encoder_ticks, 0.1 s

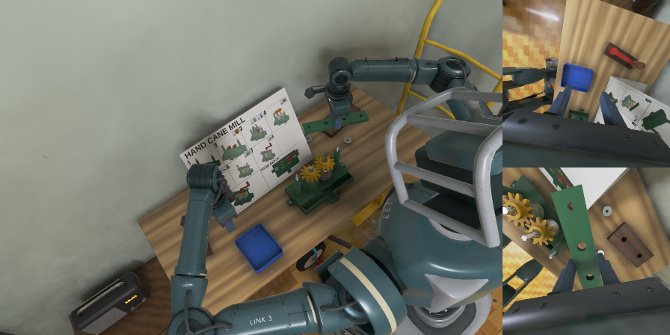R joints 92 36 -84 91 91 -98 -9, 500 -167 191, 0 -1 -100, 89 -45 0, 40. L joints 110 69 -93 110 -77 103 -46, 399 330 256, 0 0 -100, 100 3 0, 52. Torso joints 376. Base. Camera -23 404 1053, 53 -23 -82, -57 -81 -14
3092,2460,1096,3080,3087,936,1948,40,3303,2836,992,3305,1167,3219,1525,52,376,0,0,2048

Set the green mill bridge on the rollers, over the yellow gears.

3088,2381,1105,3082,3086,934,1890,1,3303,2837,992,3306,1167,3218,1525,52,376,0,0,2048
